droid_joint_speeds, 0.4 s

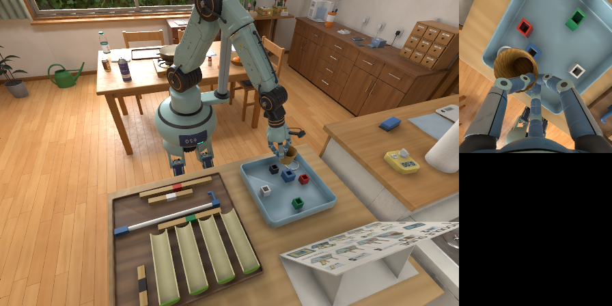R joints -29 20 114 8 22 105, 421 276 143, 20 24 -95, 14 -97 -21, 0, tips 0 -9 146, 5 4 146, -6 4 146. Torso joints 283. Base. Camera 938 -187 773, -65 29 -70, 37 93 5

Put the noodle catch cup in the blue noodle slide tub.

[-0.25, 0.27, -0.16, 0.03, -0.08, -0.23, 0.99, 0.000, 0.000, 0.000, 0.000, 0.000, 0.000, 0.000, 0.000, 0.000, 0.000, 0.000, 0.000, 0.000]
